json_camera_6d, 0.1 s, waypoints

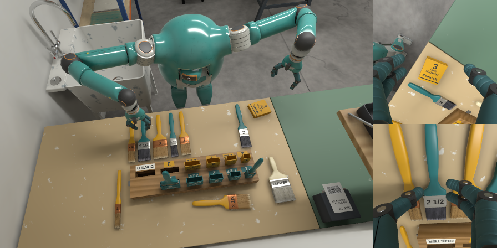R -229 15 1058, 5 52 85, 99 -13 2, 34, tips 0 -26 145, 12 25 146, -12 25 146. L 480 -217 1039, 5 47 88, 62 68 -39, 92, tips 0 55 146, 12 -54 147, -12 -54 147. Base. Camera 1010, -5 -47 -88
{"right": {"position": [-0.229, 0.015, 1.058], "rotation": [-0.121, -0.843, 0.524, 0.991, -0.131, 0.017], "gripper": 0.034, "thumb": [0.000, -0.026, 0.145], "index": [0.012, 0.025, 0.146], "middle": [-0.012, 0.025, 0.146]}, "left": {"position": [0.480, -0.217, 1.039], "rotation": [0.783, -0.567, 0.256, 0.620, 0.679, -0.392], "gripper": 0.092, "thumb": [0.000, 0.055, 0.146], "index": [0.012, -0.054, 0.147], "middle": [-0.012, -0.054, 0.147]}, "base": [0.000, 0.000, 0.000]}

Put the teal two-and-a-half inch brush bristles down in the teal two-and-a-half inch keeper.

{"right": {"position": [-0.230, 0.018, 1.066], "rotation": [-0.117, -0.841, 0.528, 0.992, -0.128, 0.017], "gripper": 0.034, "thumb": [0.000, -0.026, 0.145], "index": [0.012, 0.026, 0.146], "middle": [-0.012, 0.026, 0.146]}, "left": {"position": [0.480, -0.218, 1.039], "rotation": [0.783, -0.568, 0.252, 0.620, 0.682, -0.388], "gripper": 0.092, "thumb": [0.000, 0.055, 0.145], "index": [0.012, -0.054, 0.147], "middle": [-0.012, -0.054, 0.147]}, "base": [0.000, 0.000, 0.000]}
